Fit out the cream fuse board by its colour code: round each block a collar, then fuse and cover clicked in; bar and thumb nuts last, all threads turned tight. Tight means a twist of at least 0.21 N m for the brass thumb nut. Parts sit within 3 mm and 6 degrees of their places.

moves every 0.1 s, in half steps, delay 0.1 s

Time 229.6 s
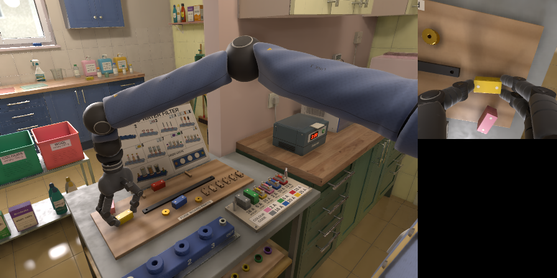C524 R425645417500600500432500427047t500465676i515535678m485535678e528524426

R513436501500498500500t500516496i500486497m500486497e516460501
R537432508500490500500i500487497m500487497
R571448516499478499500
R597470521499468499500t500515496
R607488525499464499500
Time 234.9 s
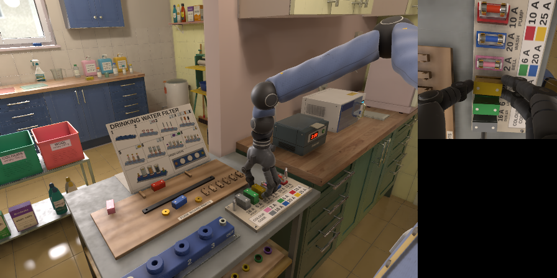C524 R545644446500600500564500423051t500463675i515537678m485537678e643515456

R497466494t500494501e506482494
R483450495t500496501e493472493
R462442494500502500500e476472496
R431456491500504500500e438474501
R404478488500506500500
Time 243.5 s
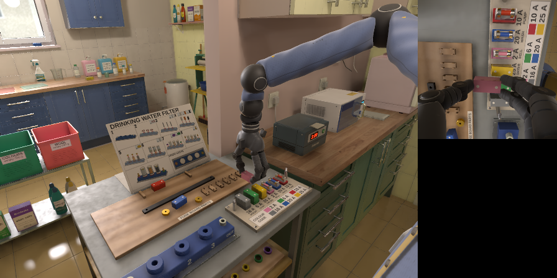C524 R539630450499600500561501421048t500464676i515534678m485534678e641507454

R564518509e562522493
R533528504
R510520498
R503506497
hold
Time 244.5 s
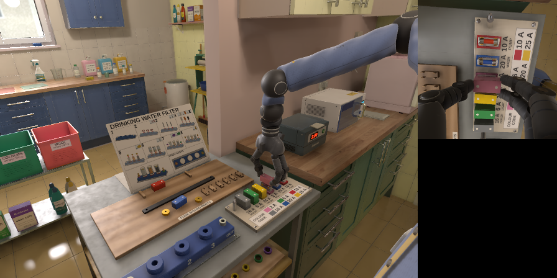C524 R554636453500600500563500423048t500464676i515534678m485534678e655512452

hold
hold
hold
R500506497
R500518497
R500522497
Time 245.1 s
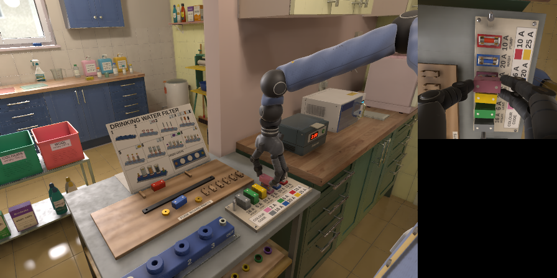C524 R554636452500600500563500423048t500464676i515534678m485534678e654512453

R500518497
R500516497
R500516497
hold
hold
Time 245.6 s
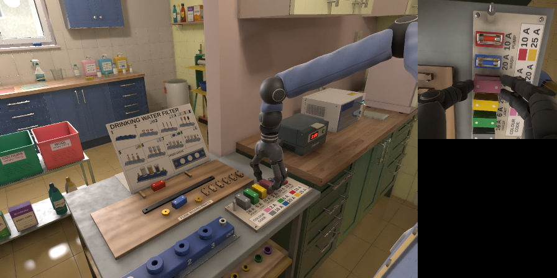C524 R554642453500600500563500423048t500464676i515534678m485534678e653515454

hold
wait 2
R500502497t500526492i500480494m500480494
R500508497t500537485i500470490m500470490
R500514497t500538485
R500520497t500538484i500469490m500469490
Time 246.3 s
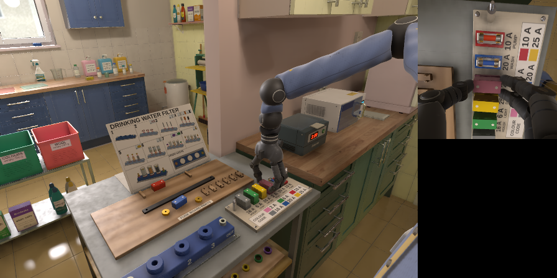C524 R554643453500600500563500423047t500464676i515534677m485533678e653516454

R500524497t500538485e496512504
R501526496i500469490e499512504
R501526496e499514504
R503526497
hold
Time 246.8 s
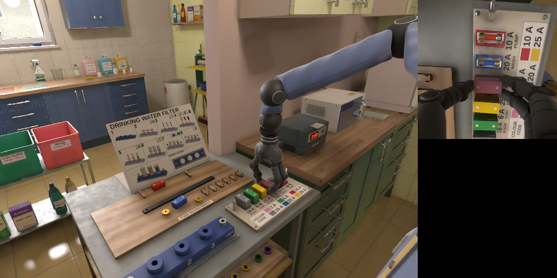C524 R554644453500600501563501422046t500466675i515534677m485534677e652516454

hold
R504518496t500519494i500483496m500484496
R503508494t500499500i500499500m500499500
R501504496t500499500i500501500m500501500
R501500496t500498500i500503500m500502500
R501496496t500498500i500503500m500503500
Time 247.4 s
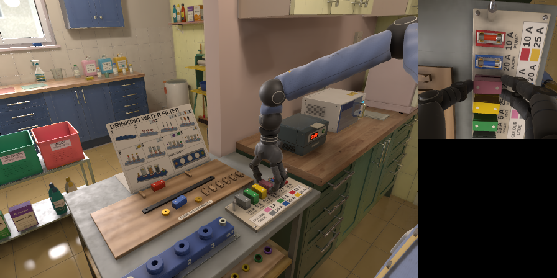C524 R554644453500600500563500423050t500463675i515536678m485536678e652516454

R501492496m500502500
R500482497
R496470496
R487454493500504500500
R470444491500512500500i500501500m500501500e484470496
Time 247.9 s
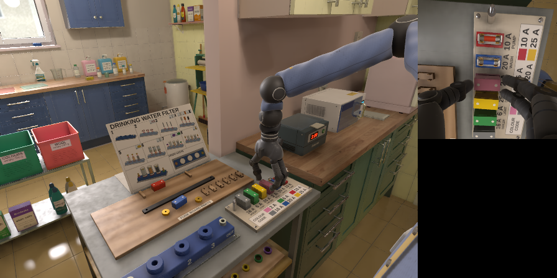C524 R554640453500600500563500422054t500461675i515538678m485538678e653515454

R440454484500526500500t500499501e449472504
R412472479500542500500t500498501m500502500e417482511
R396488478500550500500e400494515
R393496475500552500500e398502513
R398498474500552500500e398506510
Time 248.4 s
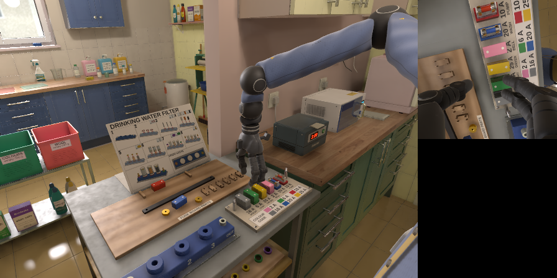C524 R533632448500600500534500406057t500460676i515539678m485540678e636508455

R396496475501552501500e401510508
R396498475501552501500e400512503
R395500474501552501500e401512499
R395498474501552501500
R396496475501552501500
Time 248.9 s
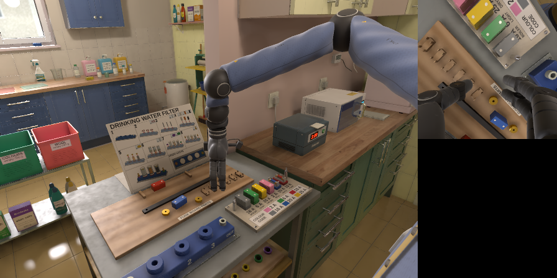C524 R505632442500600500485500401057t500460676i515539678m485540678e608509456

R396498475501552501500
R398498474501550501500e405512483
R402502475501548501500e400488471
R410504478501546501500e413492472
R436514483501532501500e440514484
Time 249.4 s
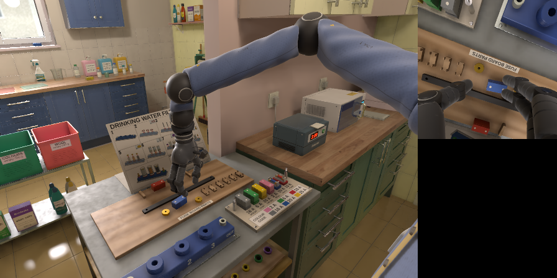C524 R477632436501600500442500419057t500460676i515539678m485540678e580511451

R464526491501518501500e467526496
R487518496500508503500
hold
hold
hold
